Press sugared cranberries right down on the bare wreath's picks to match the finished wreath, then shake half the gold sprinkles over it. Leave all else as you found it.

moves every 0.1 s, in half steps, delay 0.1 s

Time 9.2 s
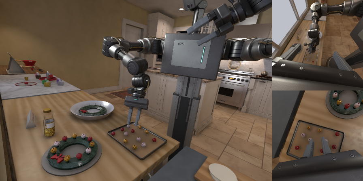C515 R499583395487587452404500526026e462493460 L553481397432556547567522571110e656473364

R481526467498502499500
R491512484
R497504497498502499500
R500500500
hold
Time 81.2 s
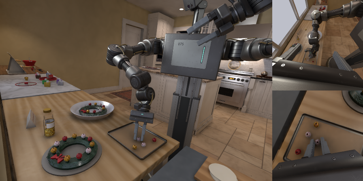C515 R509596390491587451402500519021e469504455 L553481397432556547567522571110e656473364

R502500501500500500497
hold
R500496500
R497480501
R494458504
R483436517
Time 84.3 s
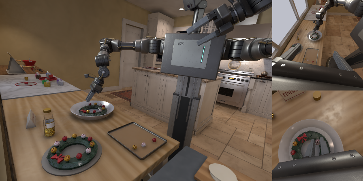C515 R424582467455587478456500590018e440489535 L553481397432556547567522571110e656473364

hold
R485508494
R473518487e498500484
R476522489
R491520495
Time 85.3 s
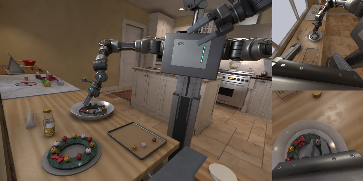C515 R420590466455587478456500590026e439491531 L553481397432556547567522571110e656473364

R500496500
R500478500
R501462496
R506468483
R509486471
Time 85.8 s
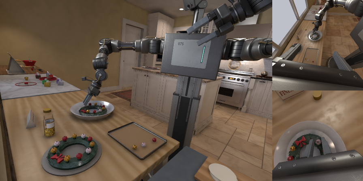C515 R420586465455587478456500590026e439490532 L553481397432556547567522571110e656473364

R508506475
R502516488
R500518500
R499516502
R501512503
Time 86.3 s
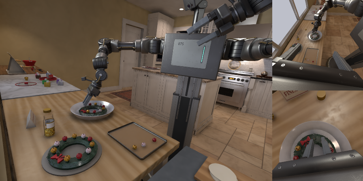C515 R421586461455587478456500590026e439491527 L553481397432556547567522571110e656473364

hold
hold
hold
hold
R502492501
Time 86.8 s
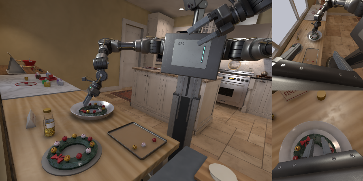C515 R421587461454586478456500590026e439491527 L553481397432556547567522571110e656473364

R506474496
R523460474498494499500
R548464454498486499500e498482467
R569478432500478500500
R577494423500474500500
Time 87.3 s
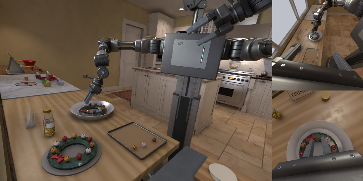C515 R426581457456586475452501588026e439488525 L553481397432556547567522571110e656473364

R582502416500472500500
R583506418500472500500
R583504418500474500500e511502410
R586502417500474500500
R586502417500472500500
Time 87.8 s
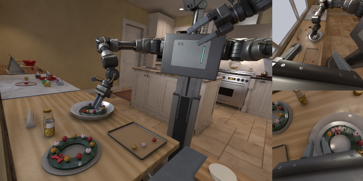C515 R446581436463586466433500574026e440489504 L553481397432556547567522571110e656473364

R583504418498472499500
R583504418498472499500
R585504419498472499500e534504419
R585502419499472502500e539504416
R585502419499472502500e541506422
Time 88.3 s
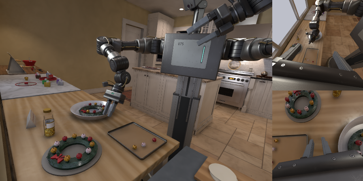C515 R468582415472586458417501556026e447492483 L553481397432556547567522571110e656473364

R584504421500472500500
R582504420498470499500
R578506427498472499500
R574510432498474499500
R571518433500480500500
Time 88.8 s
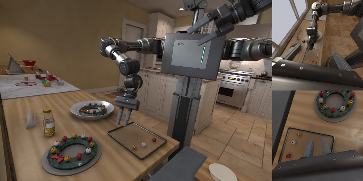C515 R489583395483586451406500533026e458494465 L553481397432556547567522571110e656473364

R568524434500486500500e557518441
R555522446500490500500
R536516467498494499500
R517508485498496499500
hold
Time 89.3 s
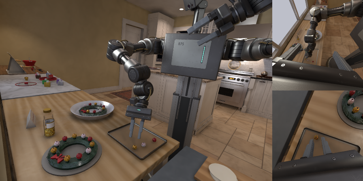C515 R504588380489586450402500521026e470499453 L553481397432555547567522571110e656473364

hold
R499500502
hold
R498510493
R496530481
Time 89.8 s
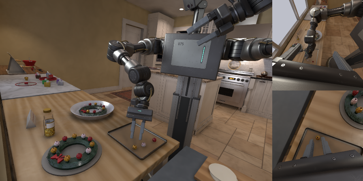C515 R505588380490586449402500520026e470499452 L553481397432556547567522571110e656473364

R496540477
R496536483
R497522490
hold
hold
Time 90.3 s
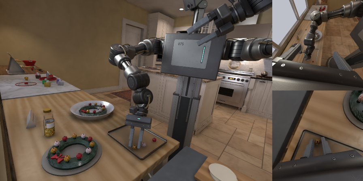C515 R504596376490586449402500520026e474504451 L553481397432556547567522571110e656473364

hold
R500500500500500500497
hold
hold
R500500500500500500497
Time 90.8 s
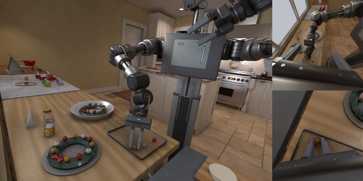C515 R504596376490586449402500520023e474504451 L553481397432556547567522571110e656473364

hold
R500500500500500500497
hold
R502498501500500500497
hold
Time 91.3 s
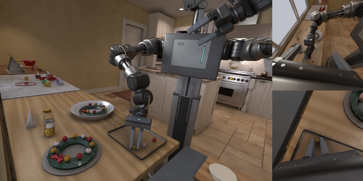C515 R504596376490586449402500520018e474505451 L553481397432556547567522571110e656473364

R500500500
R499490502
R497470503
R489446511
R475428525
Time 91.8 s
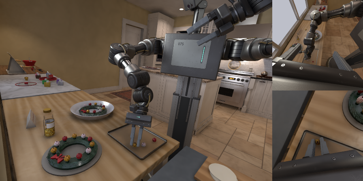C515 R504592376490586449402500520017e473503451 L553481397432556547567522571110e656473364

R458432542500506500500
R441458559500520500500e455460538
R429484573502528501500e454482547
R420496579502528501500e450488556
R416498583500528500500
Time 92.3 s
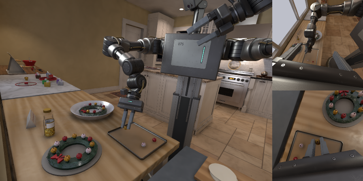C515 R491581390483586451406500533017e462493460 L553481397432556547567522571110e656473364

R416500583500526500500
R416500585500526500500
R416500585500526500500
R417498586500528500500
R418498584502528501500e465490574
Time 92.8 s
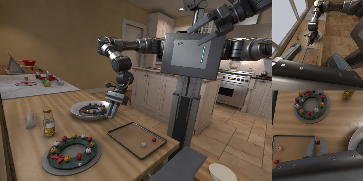C515 R469581411472585456416501554017e449492479 L553481397432556547567522571110e656473364

R416500583502526501500e470488576
R416500585500526500500e472486584
R417500586500526500500e475492587
R417498586500528500500
R421500583500528500500
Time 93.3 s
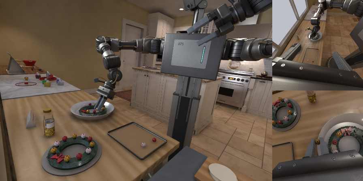C515 R447580433463586464431500573017e441490500 L553481397432556547567522571110e656473364

R425500578502528501500
R427504577502526501500
R428506575500518500500
R435508567500512500500e500496573
R453508550500508500500
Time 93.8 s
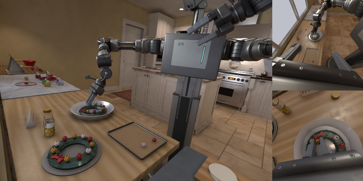C515 R428581453456586473448500585017e439490521 L553481397432556547567522571110e656473364

R472504528499506502500
R489502513
hold
hold
hold
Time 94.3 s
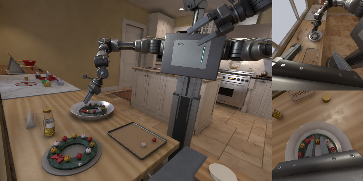C515 R423582458455585474451500587017e439489528 L553481397432556547567522571110e656473364

R486510492
R473518485
R478522485
R492520493
R500524500
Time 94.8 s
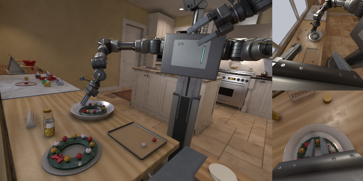C515 R419586456455586474451500587017e439491526 L553481397432556547567522571110e656473364

R501526503500500500509
R500518500
hold
R500500500
R500494500
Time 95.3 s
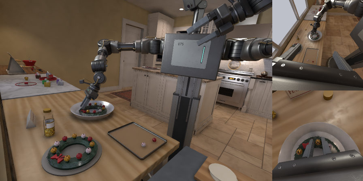C515 R419590456455586475451500587026e439493524 L553481397432556547567522571110e656473364

R499476502
R501460498
R506468483
R512486470
R510506474
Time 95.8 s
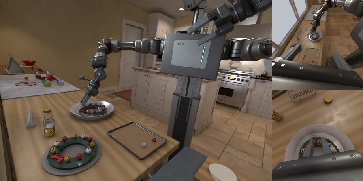C515 R420584454455586474451500587026e439491525 L553481397432556547567522571110e656473364

R502516490
R500520500
R499516502
R501512503
hold
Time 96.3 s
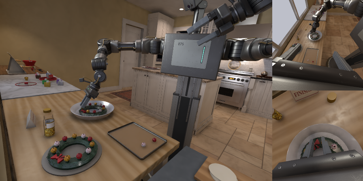C515 R421587452454585474451500587026e439492521 L553481397432556547567523571110e656473364

hold
hold
hold
R501494503e500490500 L484508509499498497500
R502476501501498498504 L468516517500496494500
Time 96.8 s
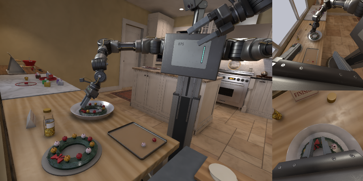C515 R421586452454585474451500587026e439492521 L553481397431556547567522571110e656473364

R499450485497498501500 L445530530499494491500
R501440470494496504511 L428538541498490489500
R502450449488492515500 L419544548497490486500
R504472435482490523509 L417546547498488484500
R506484423479488526500 L413548548499488485500
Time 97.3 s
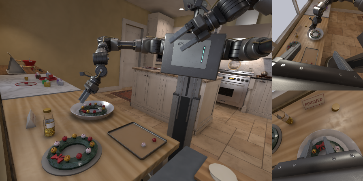C515 R421576445450581468447501585044e439488521 L537490406434563542564517575110e640472363

R507486415479486526507e503516465 L413548548499488487500
R507486415478486528500e503518465 L415546549497488486500
R506486419478486528506e505520465 L417546549497488486500
R504488429478486528500 L416548551498488484500
R502490434477486527506 L416548551499488485500
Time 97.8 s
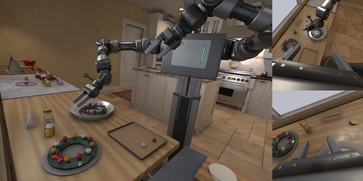C515 R423572424438560448437502578059e439492512 L515502419440572534558510581110e613470370

R499494437479486526500e510530459 L414546550499488487500
R495500436482486525505e514540454 L415546548497488486500
R486514430485490518500e519556456 L417546547497488486500
R481528428489492513500e524558449 L417546549499488487500
R479530445493496508500 L419544548499490487500
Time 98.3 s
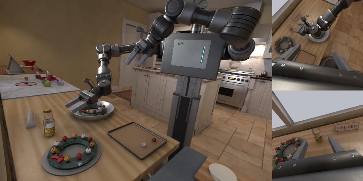C515 R421573407435538434429501571070e442501502 L493515431447580528550503587110e587469385

R483524466495496507500 L426540542499490487500
R491514486 L445530532497492490500
L463520524498494495500
R500498500 L483508511
hold
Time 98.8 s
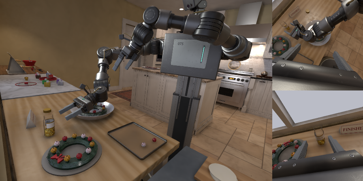C515 R418578400435534432428500569070e446508495 L478523440453585523544500590110e569468404

hold
L501500498
hold
R494504498
R488510493
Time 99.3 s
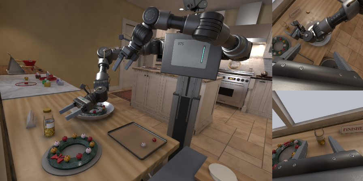C515 R418578400435534432428500569070e446508495 L478523440452585523544501590110e569468405

R477520482500500500497
R466528472500500500497
R458532464
R455532461500500500496
R461526463500500500493
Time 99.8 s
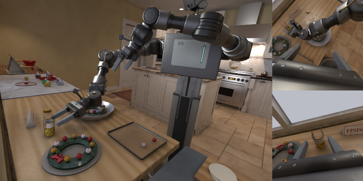C515 R410584394435534432428500569063e449513490 L478523440452585523544501590110e569468405

R472518472
R482510480
R489506489
R495504496
hold
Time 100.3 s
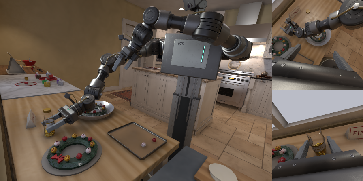C515 R404588388435534432428500569060e455519483 L478523440452585523544501590110e569468405

hold
R500498500500500500475
hold
hold
hold
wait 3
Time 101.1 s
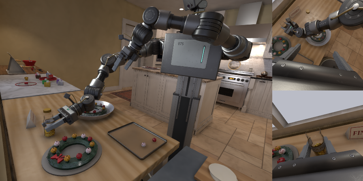C515 R404588388435534432428500569042e455519482 L478523440452585523544501590110e569468405

hold
R502496501
R502484501500500500490
R502468501
R506446507
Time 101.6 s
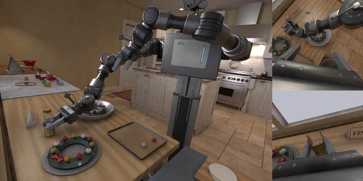C515 R404587388435534432428500569041e454518483 L478523440452585523544500590110e569468405

R512432513498502499500
R519446522491508490500
R525470529481512482500e480482535
R531488538474516477500
R537492544473516477500
